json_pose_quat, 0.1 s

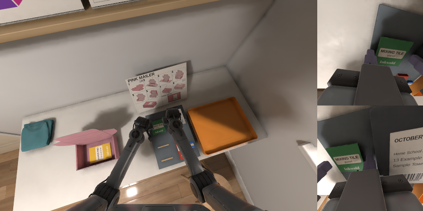R 420 -66 40, -3 8 -100, 28 -96 -8, 0. L 377 75 40, 2 -8 -100, 28 -96 8, 0. Base. Head 0 69. Camera 216 0 932, 36 0 -93, 0 -100 0
{"right": {"position": [0.420, -0.066, 0.040], "rotation": [0.039, -0.989, -0.144, 0.008], "gripper": 0.000}, "left": {"position": [0.377, 0.075, 0.040], "rotation": [0.040, 0.989, 0.141, 0.003], "gripper": 0.000}, "base": [0.000, 0.000, 0.000], "head": [0.001, 1.199]}

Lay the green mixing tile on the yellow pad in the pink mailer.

{"right": {"position": [0.417, -0.061, 0.029], "rotation": [0.039, -0.989, -0.144, 0.006]}, "left": {"position": [0.378, 0.069, 0.029], "rotation": [0.041, 0.989, 0.141, 0.004]}}
